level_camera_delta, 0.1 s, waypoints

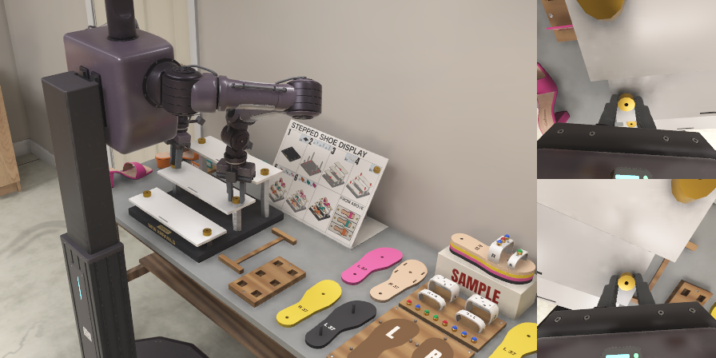R -93 964 1660, 0 100 0, 95 0 -31, 27. L -311 962 1891, -12 99 -7, 54 0 -84, 27. Base. Camera 1106, 0 48 88, 100 -1 0

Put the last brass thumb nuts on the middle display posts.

R500500500500501500473 L499503500500500500473 B500501500
